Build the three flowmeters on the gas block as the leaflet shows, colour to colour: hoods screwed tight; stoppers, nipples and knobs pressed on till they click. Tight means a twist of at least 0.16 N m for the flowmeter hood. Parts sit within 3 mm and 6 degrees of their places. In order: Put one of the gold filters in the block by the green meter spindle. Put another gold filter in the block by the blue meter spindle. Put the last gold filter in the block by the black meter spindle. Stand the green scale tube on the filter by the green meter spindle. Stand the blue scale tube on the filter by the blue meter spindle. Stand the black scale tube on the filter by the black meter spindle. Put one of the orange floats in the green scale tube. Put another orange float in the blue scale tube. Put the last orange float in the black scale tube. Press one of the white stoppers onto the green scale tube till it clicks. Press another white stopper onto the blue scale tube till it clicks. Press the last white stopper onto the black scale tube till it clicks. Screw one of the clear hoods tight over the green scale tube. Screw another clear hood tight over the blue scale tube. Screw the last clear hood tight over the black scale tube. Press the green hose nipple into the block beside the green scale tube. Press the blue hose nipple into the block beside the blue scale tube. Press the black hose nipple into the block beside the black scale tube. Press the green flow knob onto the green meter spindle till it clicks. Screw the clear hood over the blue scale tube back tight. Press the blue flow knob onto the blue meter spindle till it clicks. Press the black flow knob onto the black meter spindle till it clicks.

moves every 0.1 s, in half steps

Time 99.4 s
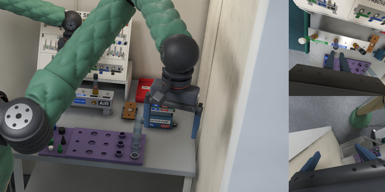C532 R526678491500600500404500529110e497630610 L438760706500600500600500492017e319665683

L491508513
hold
hold
hold
hold
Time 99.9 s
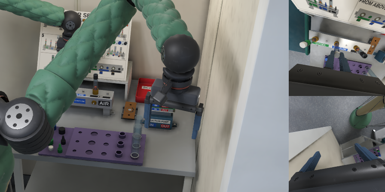C532 R527678491500600500404500529110e497630610 L437761708500600500600500492017e318666683

hold
L496502498
L496508498
L498510499
L498506499
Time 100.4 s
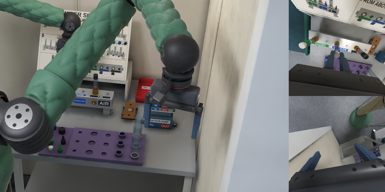C532 R526678491500600500404500529110e497630610 L437763708500600500600500492017e318667683

L497506496
L497506496
hold
hold
hold
L496502498
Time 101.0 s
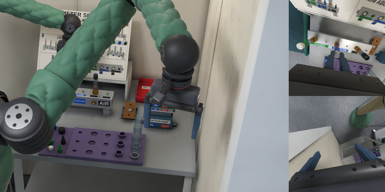C532 R526678491500600500404500529110e497630610 L437764708500600500600500492017e318668684

L496508498
L496510498
L496510498
L496516498
L496520500
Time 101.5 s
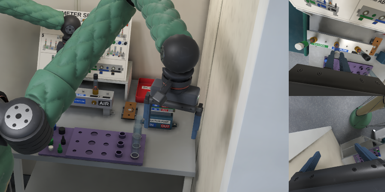C532 R526678491500600500404500529110e497630610 L437766708500600500600500492017e319669684

hold
hold
hold
L496510498
L496504498e509506500
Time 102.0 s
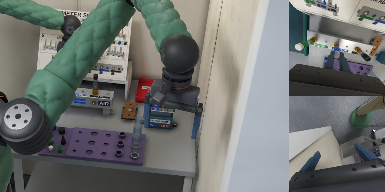C532 R526678491500600500404500529110e497630611 L437766708500600500600500492017e319669684

L496500498
L496498498500500500512
hold
hold
hold
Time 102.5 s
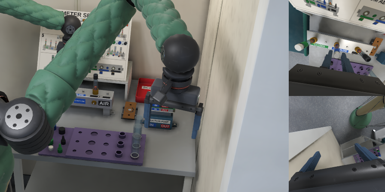C532 R527678491500600500404500529110e497630610 L437766708500600500600500492029e319669684

L496492495
L495476488501498498500
L494462474501494498500
L490476440500486500500e500482496
L485500403500478500500e503482495
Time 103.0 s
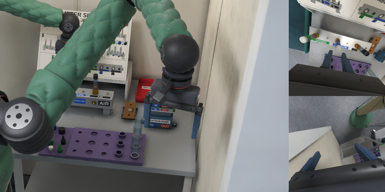C532 R526678491500600500404500529110e497630610 L436761704500600500600500495029e316664683

L483520386500474500500e505488496
L484528388500476500500e510496499
L484536391498476499500e518504501
L482544392498476499500e520506502
L483552395498476499500e529512502
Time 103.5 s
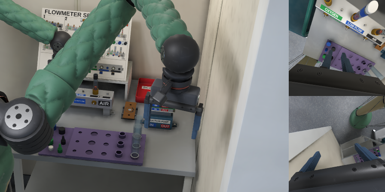C532 R526678491500600500404500529110e497630610 L432770673500600501598499520029e317660681

L484556396500476500500
L484562400499478502500
L486564405497480501500e545530506
L487568408498480499500
L486568410500480500500
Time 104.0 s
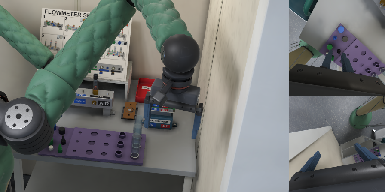C532 R527678491500600500404500529110e497630610 L428787647500600500592500539029e328663682

L485568414500480500500
L487564424500484500500e547548505
L491554450500490500500e539542503
L494540474500494500500e526534503
L497520489
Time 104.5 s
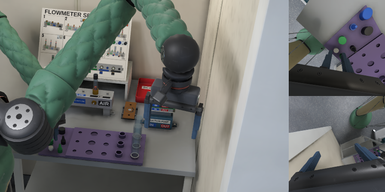C532 R527678491500600500404500529110e497630610 L426803631500600500587500550029e339673682

hold
hold
hold
L498514499
L498532499
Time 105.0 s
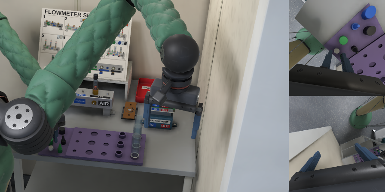C532 R526678491500600500404500529110e497630610 L426805630500600500586500550029e339675682

L496536498e502546508
L497526496e498548508
L498514499e493532508
hold
hold
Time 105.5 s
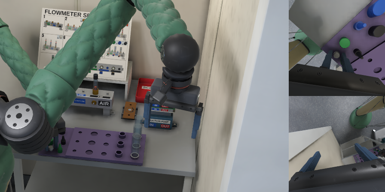C532 R526678492500600500404500529110e497630610 L426812631500600500586500550029e339682684

L497498496500500500471
hold
hold
hold
hold
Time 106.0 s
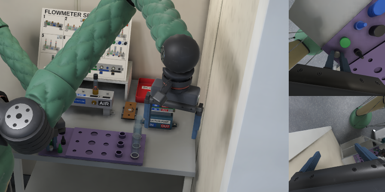C532 R526678491500600500404500529110e497630610 L426812630500600500586500550018e339682684

hold
L499474502
L502450508501502498500
L513428530501508498500
L526422553500512500500e481454494
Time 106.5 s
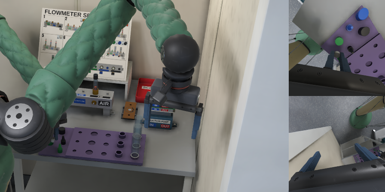C532 R526678491500600500404500529110e497630610 L428801635501600500588499547018e336677684

L536426572500516500500e482462495
L538436580500518500500e486478497
L540442586500520500500e488492500
L541444587500520500500e496498500
L540444588500520500500e500502500
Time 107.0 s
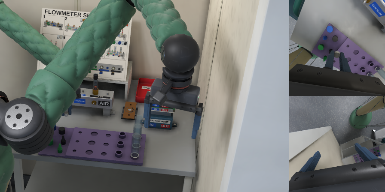C532 R526678492500600500404500529110e497630610 L439785657500600499595500531018e331668682

L541446587501522498500e504504500
L541444587503522499500
L541446584503520499500
L541446587500520500500e522516501
L540446588500520500500e528514499
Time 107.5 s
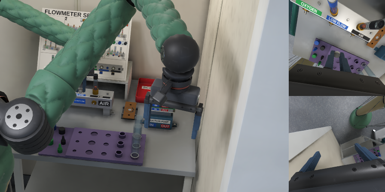C532 R526678491500600500404500529110e497630610 L451771681500600499599500512018e333668682

L541446587501520498500e533514498
L541446587501520498500e540518497
L539452583503520499500e545522497
L536460577503518499500e549526497
L525482555503514499500e542528498
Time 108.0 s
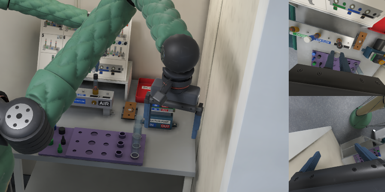C532 R527678491500600500404500529110e497630610 L462759703500600500600500494018e340670681

L511506529e532530499
L503510511500502500500
L499502502500502500500
hold
L496496498
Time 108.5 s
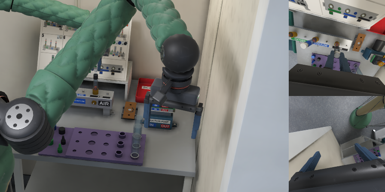C532 R526678491500600500404500529110e497630610 L464761706500600500600500492018e343672681

hold
L496502498
L496508498
L496510498
L496508498
L496506498
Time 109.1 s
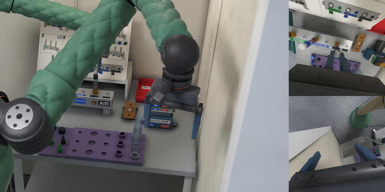C532 R526678491500600500404500529110e497630610 L464763706500600500600500492018e343673681

L496504498
hold
hold
L499498497
hold
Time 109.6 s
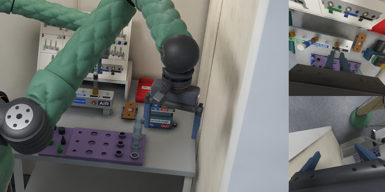C532 R526678491500600500404500529110e497630610 L464764706500600500600500492018e343674682

L496498498
hold
hold
L494496499
hold
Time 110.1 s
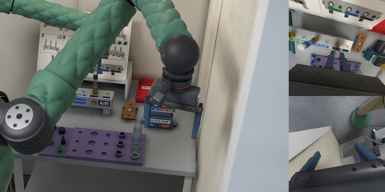C532 R526678491500600500404500529110e497630610 L463764706500600500600500492018e343674682

L496496498
hold
hold
L499502497
L501508498
L501512498
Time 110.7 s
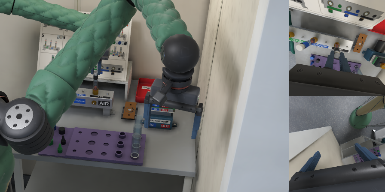C532 R526678491500600500404500529110e497630610 L464766706500600500600500492018e343675682

L498512499
L496518498
L496522500e519518499
Le516520500
hold
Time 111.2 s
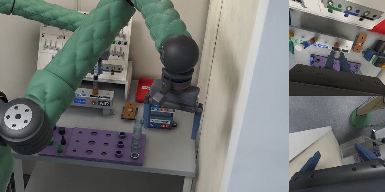C532 R526678491500600500404500529110e497630611 L464766706500600500600500492018e344675681

hold
L496522498
hold
hold
L495512497
L496504498
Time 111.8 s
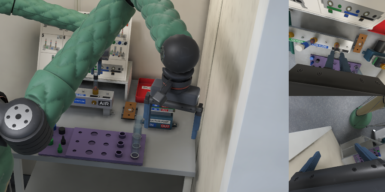C532 R526678491500600500404500529110e497630611 L464766706500600500600500492018e344675682

L496500498
L497498496500500500511
L496498495
hold
hold
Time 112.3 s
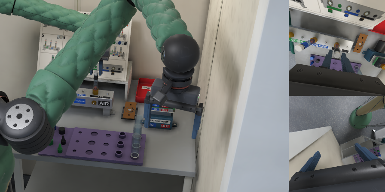C532 R527678491500600500404500529110e497630610 L464766706500600500600500492029e344675682

L497490496
L501474494
L510458485500502500517
L536458460500506500500e544488486
L562468433501508498500
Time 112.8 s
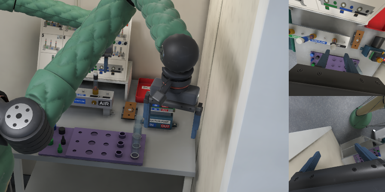C532 R526678491500600500404500529110e497630610 L469759700500600500599500489046e346672680

L579480418501510498500
L580494416500510500500e587516475
L576506419500510500500e588520473
L573512421500510500500e586528472
L571526420500510500500e588534468
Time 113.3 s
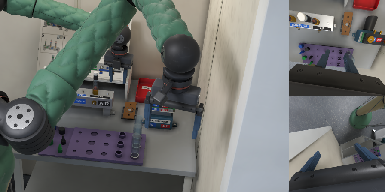C532 R527678491500600500404500529110e497629610 L491760679500600500598500480046e365672674

L572534423501510498500e590538465
L572542423501510498500
L567546427500510500500
L561548435500510500500
L552548442501508498500e573550463
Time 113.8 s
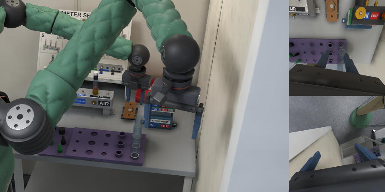C532 R527678491500600500404500529110e496630610 L509773660499600500596501471046e385681665

L535544457
L517532477501502498500
L505518491
hold
hold
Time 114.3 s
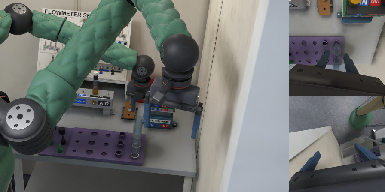C532 R526678492500600500404500529110e496630611 L513779656500600500595500470046e391686661

hold
hold
L496496498
L496504498
L496518500
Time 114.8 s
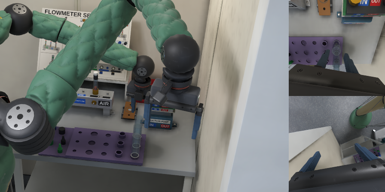C532 R527678491500600500404500529110e496630610 L513781655500600501595500470046e391686661

L494532499
L496538498e518542492
L496542498e519540490
L496540498e519540490
L496534498e516538491
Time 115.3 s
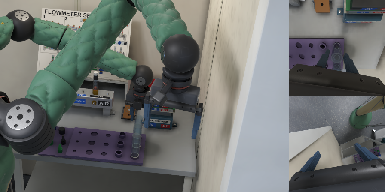C532 R527678491500600500404500529110e496630611 L513792656500600500595500470046e393692661

L497524496e516536491
L496514498e511528492
Le514520492
hold
hold
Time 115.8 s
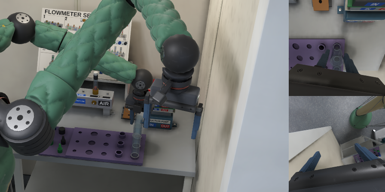C532 R526678491500600500404500529110e496630610 L513795656500600501595500470046e393695661

L498496499500500500495
hold
hold
L498496499500500500495
hold
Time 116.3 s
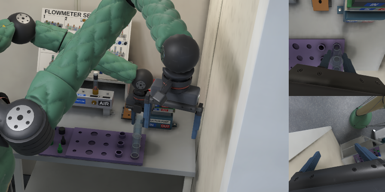C532 R526678491500600500404500529110e496630610 L513795656500600500595500469036e393695661

L496496498500500500495
hold
L496496498500500500495
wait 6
L498494499
hold
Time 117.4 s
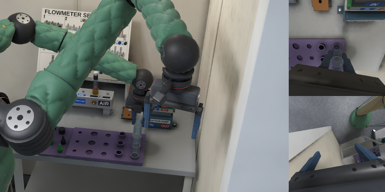C532 R526678491500600500404500529110e496630610 L513795656500600500595500469033e393695661

hold
hold
Re501506514 L496472500e506496497
L486448504501496498500e496478503
L462428516501486498500e472464519
L435428526498478499500e449462531
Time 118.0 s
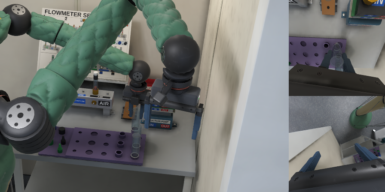C532 R527678491500600500404500529110e496629611 L508784658501600501597500476033e389688663

L419428540498470499500e435452535
L409440546499466502500e429458534
L406446547499464502500e427466533
L407452545499464502500e422468530
L403452547500464500500e421466527
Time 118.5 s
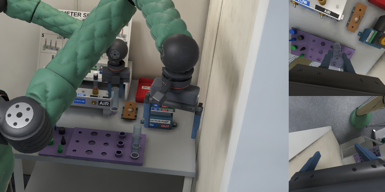C532 R526678491500600500404500529110e497629611 L485770671500600500600500507033e367672673

L404454546500464500500e421466523
L401452548500464500500e418470521
L401454548499464502500e420472518
L403456547499464502500e422476514
L403452547500462500500e419472510
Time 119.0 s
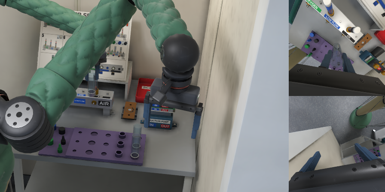C532 R526678491500600500404500529110e497629610 L459758684500600500592500540033e342660678

L404454546500464500500e421476507
L403452547500464500500e418476503
L402454546499464502500e422480501
L404454546499464502500e426482498
L406454547500464500500e425482495
